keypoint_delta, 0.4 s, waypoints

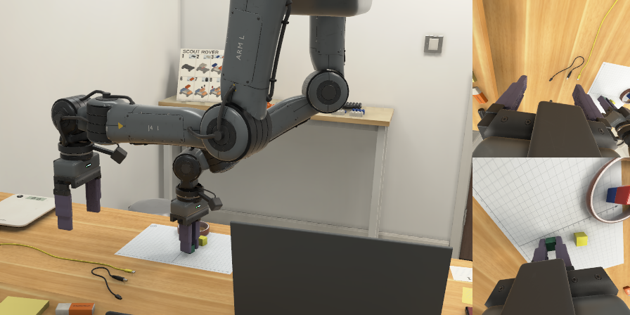R -101 610 1352, 0 100 0, 53 0 85, 20. L -308 448 1131, 0 100 0, 31 0 95, 94. Base. Camera 629, 1 27 96, 100 -2 0

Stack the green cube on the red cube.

R500490502504500507496500493 B500500500
